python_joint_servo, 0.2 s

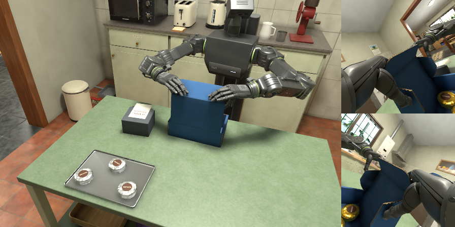R joints 84 15 -52 44 118 -55 -46, 700 -6 199, 15 66 -73, 41 63 66, 81, tips 13 -9 102, 18 88 105, 4 89 105, -10 90 103, -24 88 86. L joints 82 46 -63 79 112 -35 -21, 673 145 200, 37 -58 -73, -59 46 -66, 81, tips 12 7 102, 18 -89 104, 3 -90 105, -11 -90 102, -24 -88 86. Torso joints 570. Base. Camera 1469 363 697, -73 -39 -57, -48 88 2
right.servo_j([1.470, 0.264, -0.901, 0.774, 2.065, -0.966, -0.802])
right.gripper.move(0.081)
right.move_thumb(0.013, -0.009, 0.102)
right.move_index(0.018, 0.088, 0.105)
right.move_middle(0.004, 0.089, 0.105)
right.move_ring(-0.010, 0.090, 0.103)
right.move_little(-0.024, 0.088, 0.086)
left.servo_j([1.429, 0.798, -1.093, 1.377, 1.962, -0.616, -0.369])
left.gripper.move(0.081)
left.move_thumb(0.012, 0.007, 0.102)
left.move_index(0.018, -0.089, 0.104)
left.move_middle(0.003, -0.090, 0.105)
left.move_ring(-0.011, -0.090, 0.102)
left.move_little(-0.024, -0.088, 0.086)
torso.move(0.570)
base.move(0.000, 0.000, 0.000)

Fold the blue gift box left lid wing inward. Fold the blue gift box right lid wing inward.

right.servo_j([1.487, 0.287, -0.937, 0.835, 2.029, -0.997, -0.774])
right.move_thumb(0.015, -0.007, 0.102)
right.move_index(0.018, 0.089, 0.105)
right.move_middle(0.004, 0.090, 0.106)
left.servo_j([1.472, 0.802, -1.127, 1.402, 1.922, -0.680, -0.349])
left.move_thumb(0.014, 0.006, 0.103)
left.move_middle(0.003, -0.089, 0.105)
